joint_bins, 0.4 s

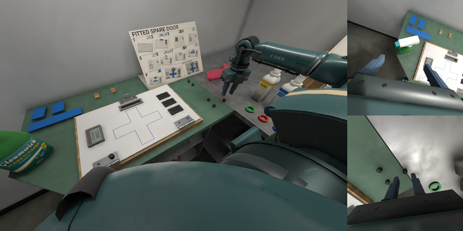R joints 94 92 -96 100 -90 89 -153, 356 -516 49, -1 0 -100, -32 -95 0, 32. L joints 140 68 -99 119 -80 99 -122, 396 302 309, 46 7 -88, 14 -99 -1, 105. Torso joints 305. Base. Head -31 49. Camera 96 -40 417, 56 -34 -76, -52 -86 0

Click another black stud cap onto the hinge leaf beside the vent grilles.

126 128 126 127 127 123 128 74 128 128 128 128 128 128 128 243 128 128 128 128 128 128
